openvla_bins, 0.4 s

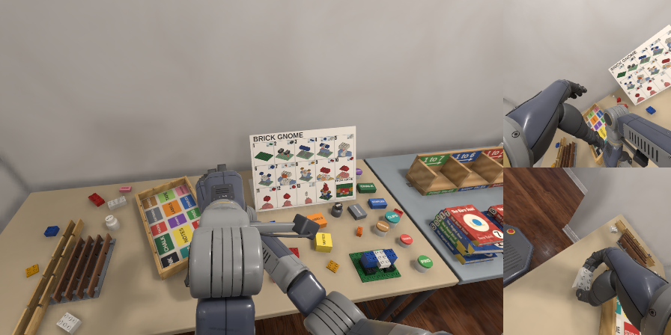R -125 329 698, 0 76 65, -89 30 -35, 43, tips 15 18 124, 24 75 125, 6 75 125, -10 42 56, -22 41 51. L -40 74 481, -6 41 91, 14 91 -40, 96, tips 15 12 123, 21 -106 124, 4 -106 125, -13 -107 122, -28 -104 102. Base. Camera 760, 0 -76 -65

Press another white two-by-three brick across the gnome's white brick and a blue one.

193 114 128 129 170 164 74 128 128 128 128 128 128 128 128 128 128 128 128 128 128 128 128 128 128 128 128 128 255 128 128 128 128 128 128 128 128 128 128 128 128 128 128 128 128 128 128
